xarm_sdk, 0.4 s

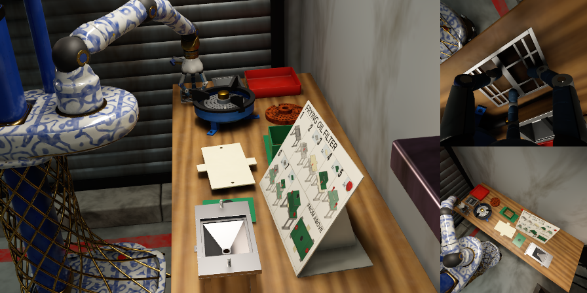R 412 502 29, -1 0 -100, 87 49 -1, 47, tips 0 -31 146, 31 17 146, -25 14 147. Base. Camera 432 -1622 939, 3 87 -49, 100 -7 -6
arm.set_servo_cartesian([412.1, 502.3, 28.9, -179.6, -0.5, 119.7])
arm.set_gripper_position(283)
arm.move_thumb(0.0, -31.1, 146.1)
arm.move_index(30.6, 17.2, 146.3)
arm.move_middle(-25.3, 13.6, 146.9)
base.move(0.0, 0.0, 0.0)

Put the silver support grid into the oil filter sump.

arm.set_servo_cartesian([413.2, 499.0, 106.1, -179.5, -0.5, 119.6])
arm.set_gripper_position(196)
arm.move_thumb(0.0, -3.0, 133.0)
arm.move_index(-4.4, -2.8, 127.3)
arm.move_middle(10.7, -6.4, 123.0)
